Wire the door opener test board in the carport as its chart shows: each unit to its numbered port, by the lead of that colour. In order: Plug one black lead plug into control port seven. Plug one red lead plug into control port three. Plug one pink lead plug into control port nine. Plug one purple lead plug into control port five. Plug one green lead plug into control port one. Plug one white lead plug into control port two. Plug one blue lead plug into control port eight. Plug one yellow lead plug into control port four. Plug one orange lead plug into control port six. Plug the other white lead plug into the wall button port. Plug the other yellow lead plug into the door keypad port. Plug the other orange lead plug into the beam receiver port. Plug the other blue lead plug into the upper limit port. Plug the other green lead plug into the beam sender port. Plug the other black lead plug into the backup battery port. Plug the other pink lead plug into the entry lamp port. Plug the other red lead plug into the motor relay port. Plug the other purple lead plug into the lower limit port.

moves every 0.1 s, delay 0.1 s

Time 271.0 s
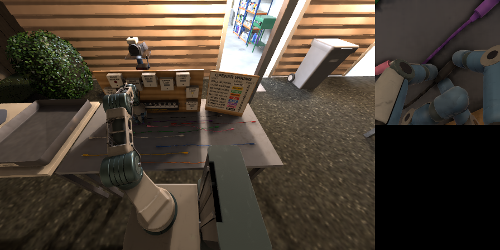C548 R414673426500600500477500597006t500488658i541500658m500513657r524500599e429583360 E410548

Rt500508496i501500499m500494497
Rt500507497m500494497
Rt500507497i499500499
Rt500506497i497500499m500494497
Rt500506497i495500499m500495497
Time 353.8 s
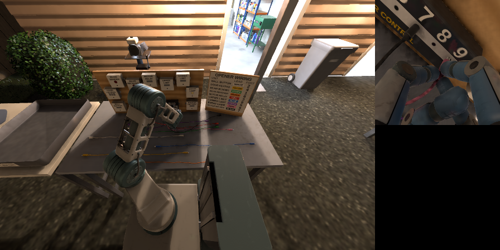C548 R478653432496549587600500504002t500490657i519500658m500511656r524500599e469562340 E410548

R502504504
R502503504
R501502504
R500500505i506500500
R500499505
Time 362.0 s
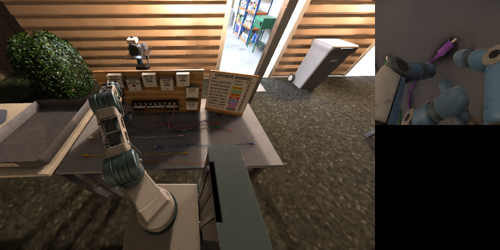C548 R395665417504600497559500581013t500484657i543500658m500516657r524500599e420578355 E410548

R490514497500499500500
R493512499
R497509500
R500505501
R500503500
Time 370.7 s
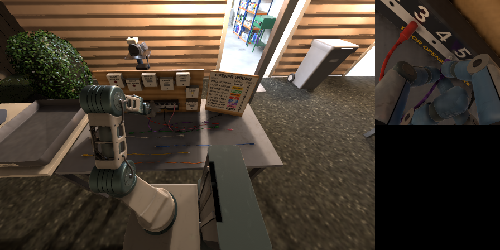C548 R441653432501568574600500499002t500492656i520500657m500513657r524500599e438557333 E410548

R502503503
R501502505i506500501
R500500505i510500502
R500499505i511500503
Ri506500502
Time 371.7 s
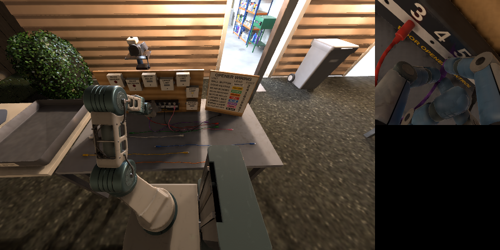C548 R441654434501568573600500499002t500492656i525500658m500513657r524500599e439558335 E410548

R499499505
hold
R500499506
R500498507500501500500
R499498508
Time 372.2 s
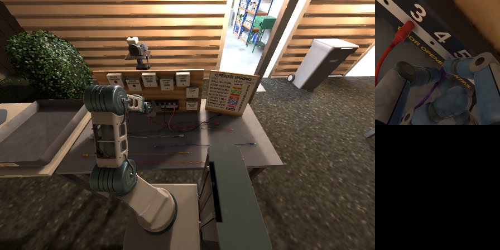C548 R441654434501569573600500499002t500493656i525500658m500513657r524500599e439558336 E410548

R499497509
hold
R501498509
hold
R500498506
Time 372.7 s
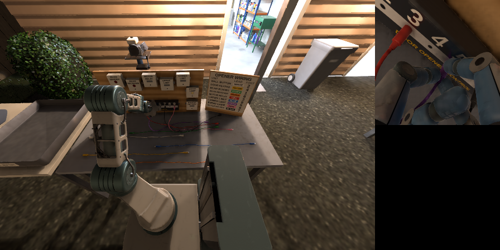C548 R441654436501569572600500498002t500493656i525500658m500514657r524500599e439559337 E410548

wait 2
R501499504
R501499503
R501499501
R501499500
R501500500
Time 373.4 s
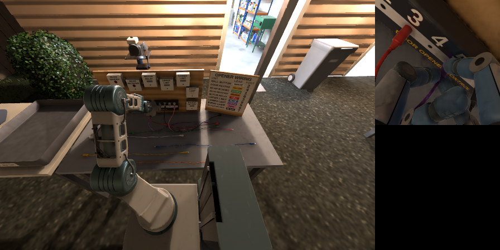C548 R441653435501569573600500498002t500493656i525500658m500514657r524500599e439559336 E410548

hold
hold
Rt500490500m500506500
Rt500491499
R500500500t500491499m500506500
R499500499499500500500t500489502m500505501
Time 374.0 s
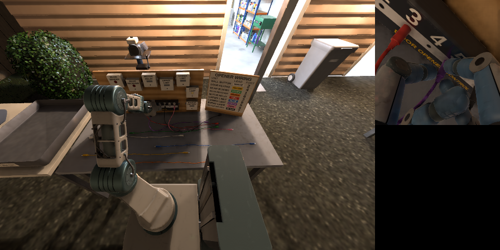C548 R441653435502568573600500498014t500485655i525500658m500518657r524500599e439559336 E410548

Rt500494503m500502501
Rt500498502
Rt500502501m500499500
Rt500502500m500499500
hold
hold
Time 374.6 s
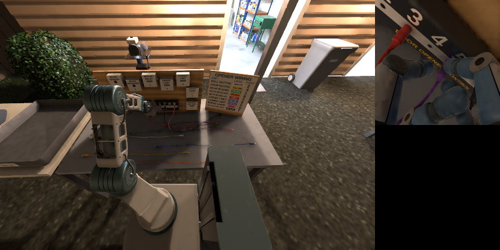C548 R441653435502569572600500498022t500479658i525500658m500520657r524500599e439559336 E410548

R500496495
R500490489
R498480480499498500500
R496475473497495500500
R491478473493487500500
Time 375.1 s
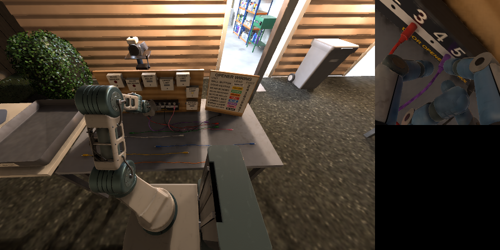C548 R440647429500570572600500500022t500479658i525500658m500520658r524500599e439555330 E410548

R486484478489479499500
R485489484487475498500
R484492487487474497500
R483494489488474495500
R482495489488474495500
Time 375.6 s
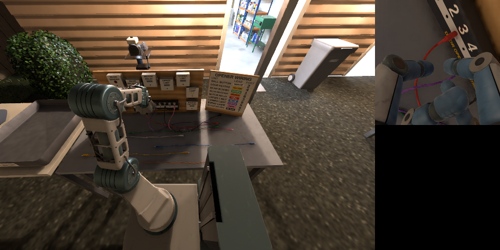C548 R432641418479583552592499539022t500479658i525500658m500520658r524500599e443550322 E410548

R482496489488474494500
R483497490489475492500
R482499489490475491500
R480502489491474491500
R481505489492474490500
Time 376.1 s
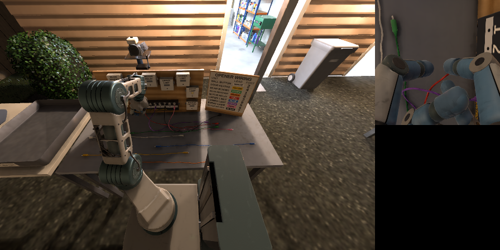C548 R422640411474594523565499576022t500479658i525500658m500520658r524500599e444551329 E410548

R481506489493475489500
R480507488494475488500
R479508487495475488500
R479510487496475488500
R481513487498476488500
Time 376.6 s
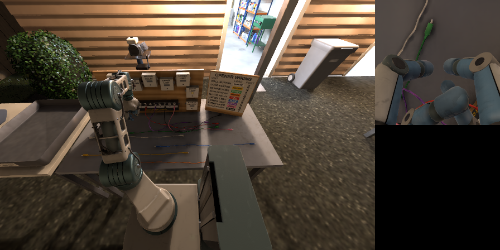C548 R412644404489599503522500598022t500479658i525500658m500520658r524500599e436555336 E410548

R484522489499480489500
R488530491500484491500
R493533495501490494500
R498531497501495497500
R500524499
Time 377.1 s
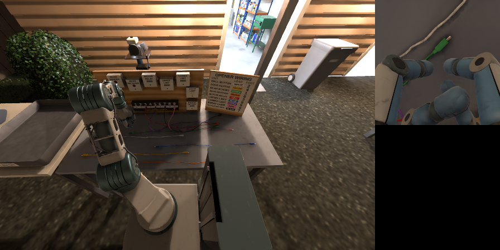C548 R406658399505600500492500600022t500479658i525500658m500520658r524500599e425560338 E410548

R501517500
R500509500
hold
R500500500
hold
Rt500505500i506500499m500496500
hold
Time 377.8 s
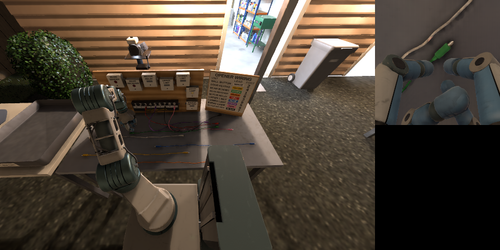C548 R406664399505600501491500600022t500479658i525500658m500520658r524500599e424562340 E410548

Ri506500499
Ri508500500
Ri509500501
Ri510500501
Ri508500500
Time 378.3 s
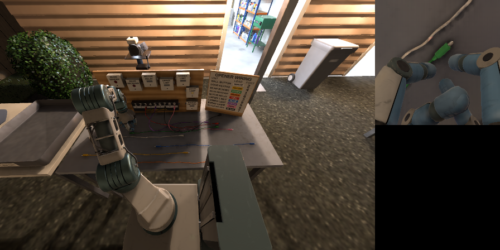C548 R406664399505600501491500600013t500484658i535500657m500516658r524500599e424562340 E410548

hold
hold
hold
R500505497
R500510494
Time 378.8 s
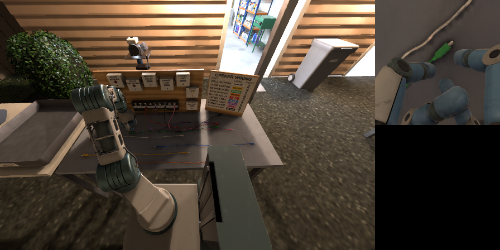C548 R406664399505600501491500600013t500484658i543500657m500516658r524500599e424562340 E410548

R499514492
R499514493
R500512496
R500508499
R499505500
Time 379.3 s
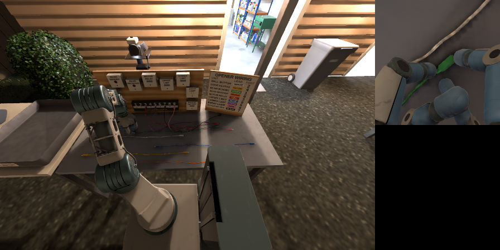C548 R406671396505600501491500600013t500484658i543500657m500516658r524500599e423563341 E410548

R499503500
R499502500
Ri500500501
hold
hold
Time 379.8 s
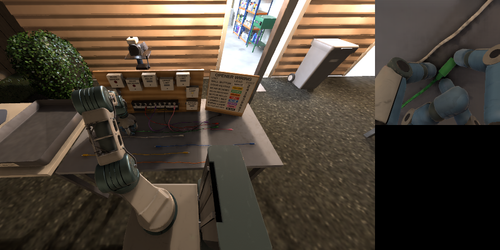C548 R405672396505600501491500600013t500484658i543500657m500516658r524500599e422564341 E410548

hold
Rt500503500i499500500m500497500
Rt500505499i499500499m500495498
Rt500506499m500494498
Rt500506498i500500499m500494497
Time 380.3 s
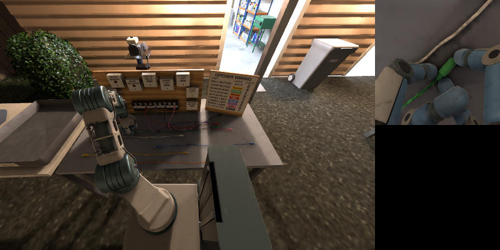C548 R405672396505600501491500600008t500487657i543500658m500514657r524500599e422564341 E410548

Rt500507497m500494497
Rt500507497
Ri501500501m500494497
Ri500500501
Ri499500501
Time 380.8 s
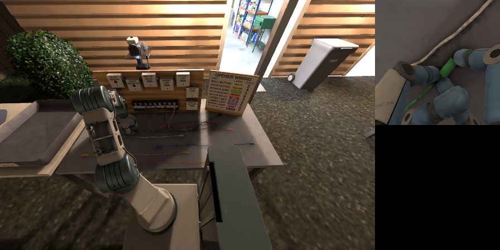C548 R405672396505600501491500600002t500491657i543500657m500512656r524500599e422564341 E410548

hold
hold
R500497500i500500499
R500493500
R500487500
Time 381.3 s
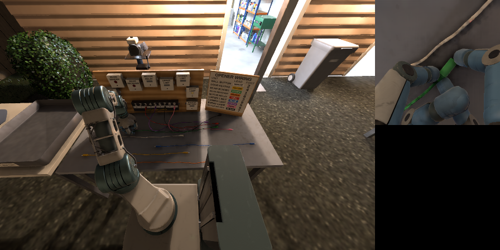C548 R405672396505600501491500600002t500491657i543500658m500512656r524500599e422564341 E410548

R500484500
R500486500
R500490500
hold
hold
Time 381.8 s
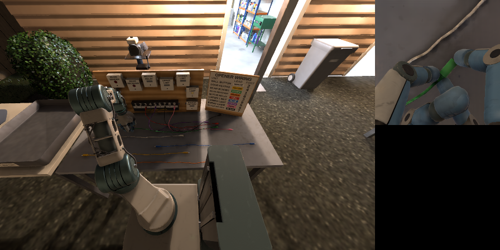C548 R405665396505600501491500600002t500491657i543500657m500512656r524500599e423561339 E410548

hold
Ri492500501
hold
Ri492500501
Ri491500500
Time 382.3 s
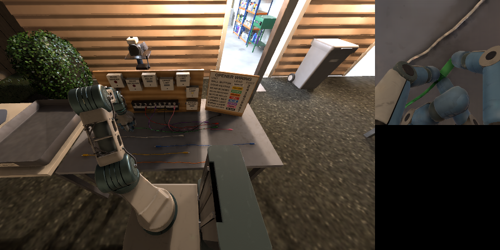C548 R405665396505600501491500600002t500491657i538500658m500512656r524500599e423561339 E410548

Ri491500499
Ri489500498
hold
hold
hold
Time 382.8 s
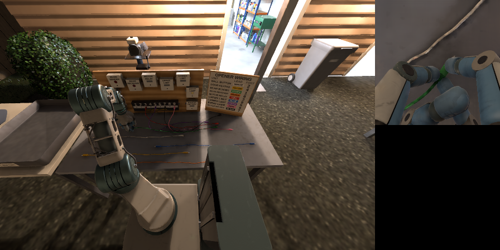C548 R405665396505600501491500600002t500491657i527500657m500512656r524500599e423561339 E410548

Ri497500501
Ri496500501
Ri495500501
Ri495500500
Ri495500499
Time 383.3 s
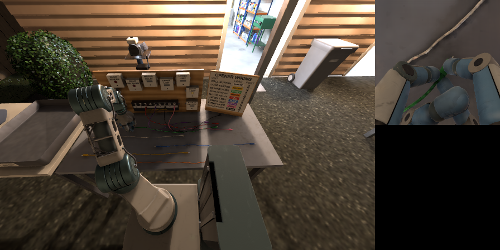C548 R405665396505600501491500600002t500491657i524500659m500512656r524500599e423561339 E410548

Ri496500497
hold
hold
hold
hold
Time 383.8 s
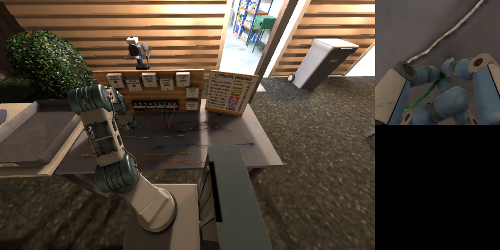C548 R405665396505600501491500600002t500491657i521500657m500512656r524500599e423561339 E410548

R500495500500502501500
R500490500500506503500
R501482500500512506500
R501476500500517509500
R500474502501521511500
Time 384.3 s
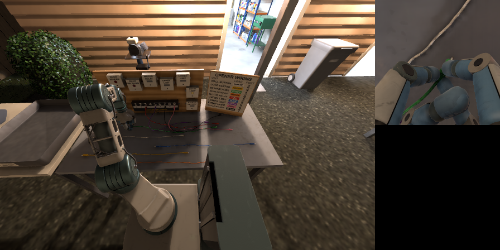C548 R405659396499600501504499600002t500491657i521500657m500512656r524500599e426559337 E410548

R500475504502524513500
R500480506503525513500
R501485508504525513500
R500488510506524512500
R500490510507524512500
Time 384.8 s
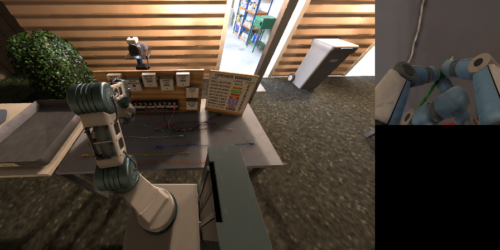C548 R405648400478597512547500588002t500491657i521500657m500512656r524500599e434554330 E410548

R499490510508525511500
R499490510509525510500
R499491510510525509500
R499491510511525508500
R498491510512525506500
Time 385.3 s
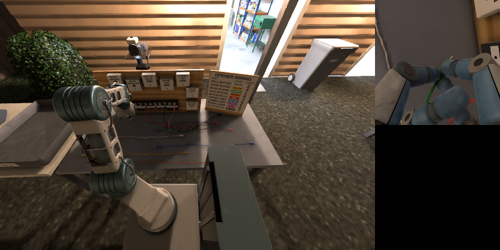C548 R404643406472587540582500557002t500491657i521500657m500512656r524500599e434550320 E410548

R497491510512525505500
R496494513512524504500
R497499517512523503500
R496507521510519501500
R496514522507513500500
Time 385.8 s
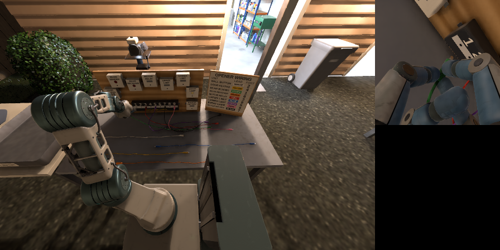C548 R403640415488574566599501516002t500491657i521500657m500512657r524500599e427550313 E410548

R497517522505507499500
R498517520503503499500
R499514516
R499511511
R499506506
